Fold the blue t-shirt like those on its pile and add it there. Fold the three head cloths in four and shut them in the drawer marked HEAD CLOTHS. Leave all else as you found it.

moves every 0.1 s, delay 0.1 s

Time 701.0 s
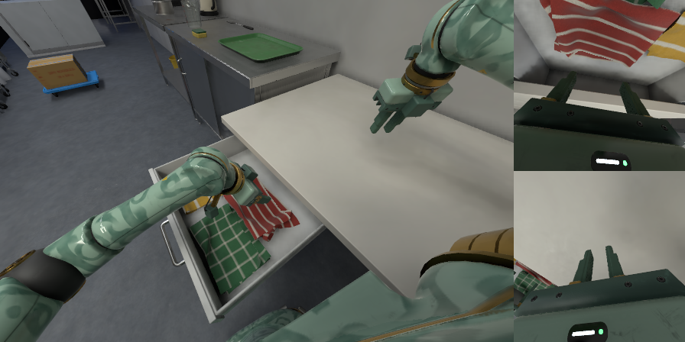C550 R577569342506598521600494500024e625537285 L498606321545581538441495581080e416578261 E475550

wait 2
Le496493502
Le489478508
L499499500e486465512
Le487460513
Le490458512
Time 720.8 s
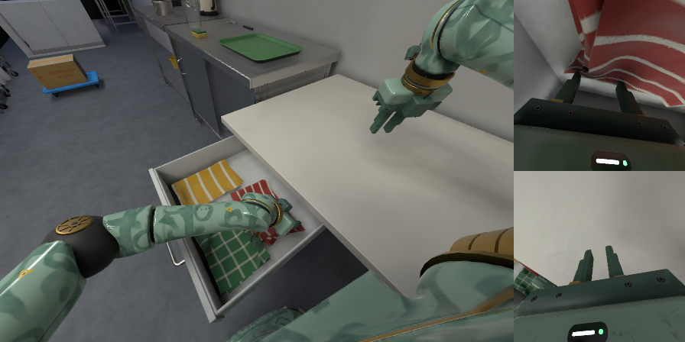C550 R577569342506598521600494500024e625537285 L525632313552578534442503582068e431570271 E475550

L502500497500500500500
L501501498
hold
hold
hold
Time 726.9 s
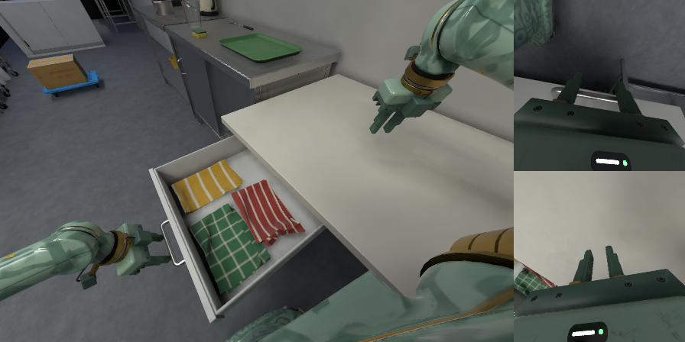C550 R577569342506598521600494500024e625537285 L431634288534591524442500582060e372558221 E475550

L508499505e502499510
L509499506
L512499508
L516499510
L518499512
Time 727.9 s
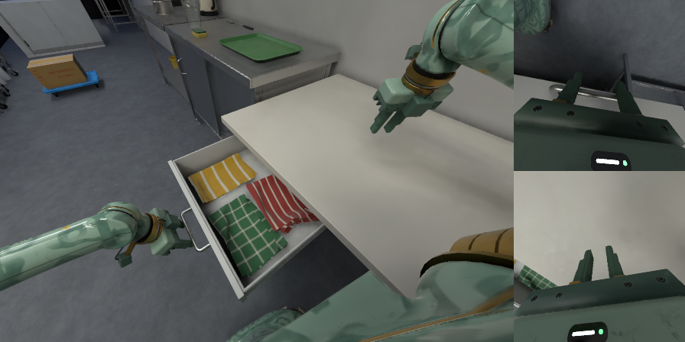C550 R577569342506598521600494500024e625537285 L447634300534591524442500581061e380561239 E475550

L523498516
L523498516
L524498516
L524498516
L523498515
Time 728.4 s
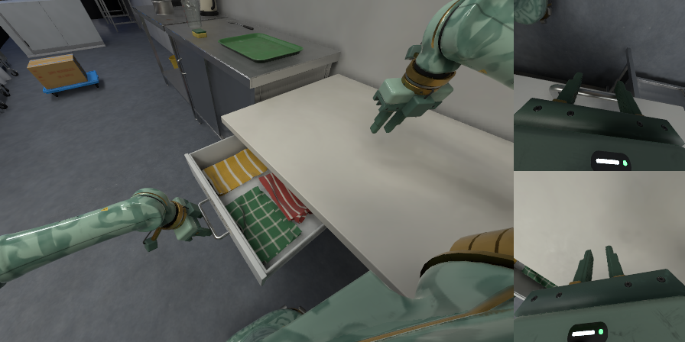C550 R577569342506598521600494500024e625537285 L459634308534591524442500581060e389563250 E475550

L523498515
L523498515e518500518
L523498515e519499517
L523498515e520500516
L523498515
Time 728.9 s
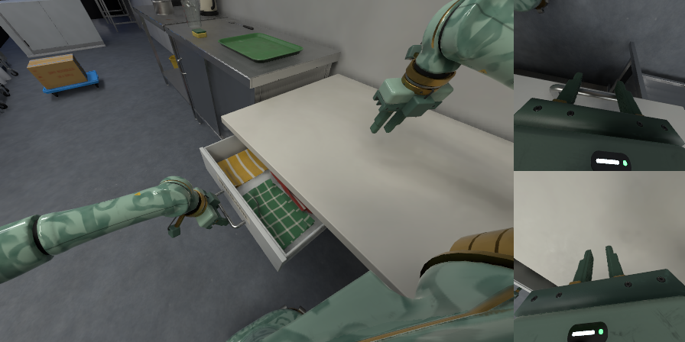C550 R577569342506598521600494500024e625537285 L470634316534591524442500582060e399564259 E475550

L523498515
L523498515
L523498515
L523498515
L523499515
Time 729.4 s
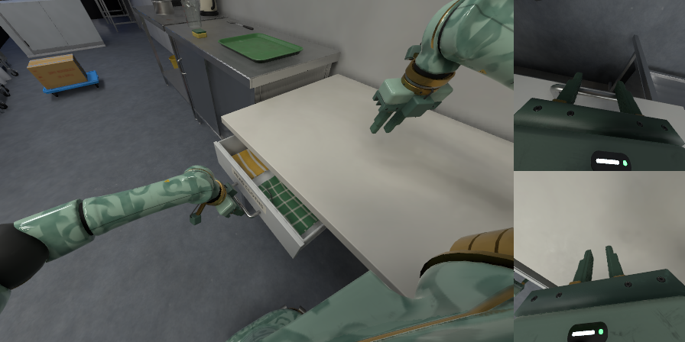C550 R577569342506598521600494500024e625537285 L482634325534591524442500582061e411565266 E475550

L521499514
L518498512
L515498510
L513498509
L510498507
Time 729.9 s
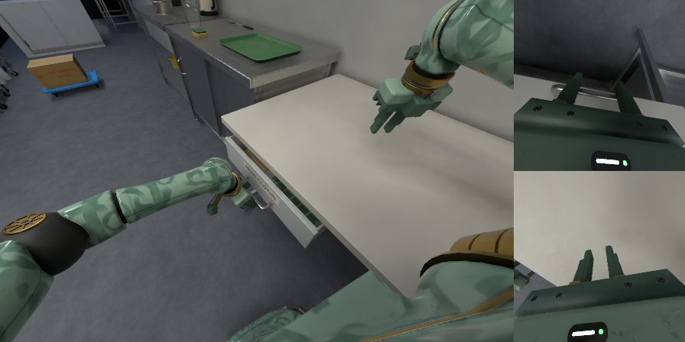C550 R577569342506598521600494500024e625537285 L491634331534591524442500582060e422566270 E475550

L508498505
L506499504
L505499503
hold
hold
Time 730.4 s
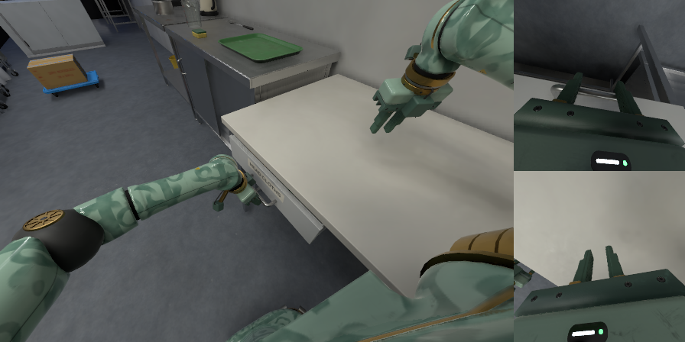C550 R577569342506598521600494500024e625537285 L494634333534591524442500582060e425566271 E475550

hold
L501499500
L502499501
L503499502
L503499502
L503499502
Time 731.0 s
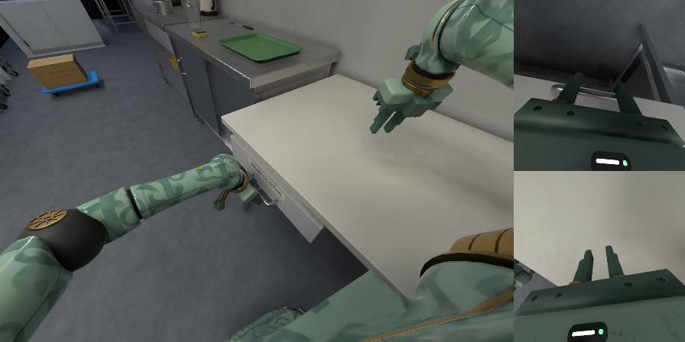C550 R577569342506598521600494500024e625537285 L495634334534591524442500582060e426566271 E475550

L503499502
L503499502
L503499502
L504499502
L504499502
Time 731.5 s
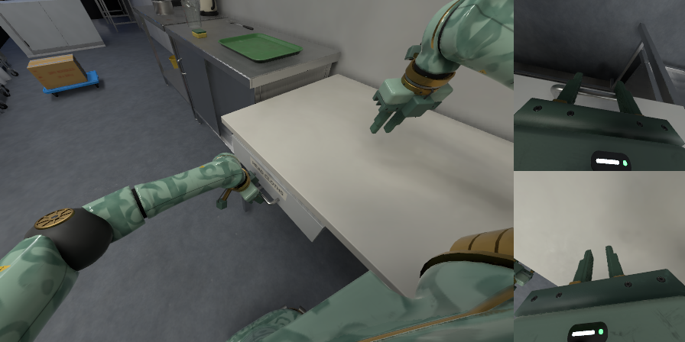C550 R577569342506598521600494500024e625537285 L496634335534591524442500582060e429566272 E475550

L503499502
L503499501
L503499501
L503499502
L504499502
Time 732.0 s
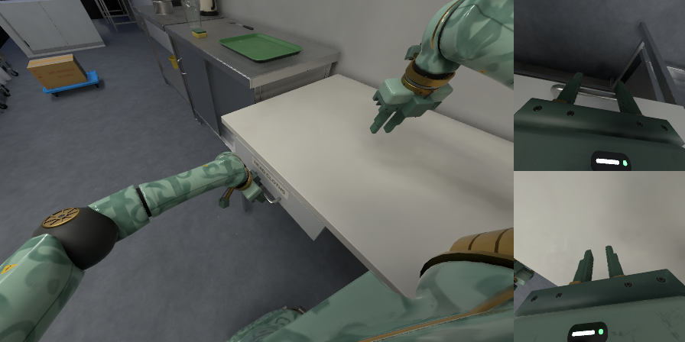C550 R577569342506598521600494500024e625537285 L498634336534591524442500581060e430566272 E475550

L505498502
L500499500
hold
hold
hold
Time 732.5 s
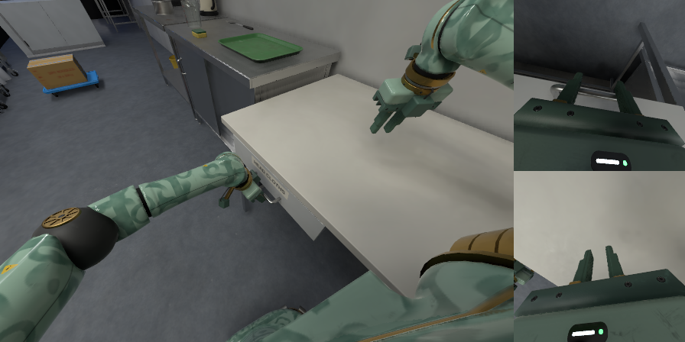C550 R577569342506598521600494500024e625537285 L497634336534591524442500581060e430566272 E475550

hold
hold
R500500499500500500540 L494497495500501500540
R500499499500500500540 L487496490500501499540
R500499499500500500540 L477495485500500499538
R500499500500500500540 L472493481500500500500
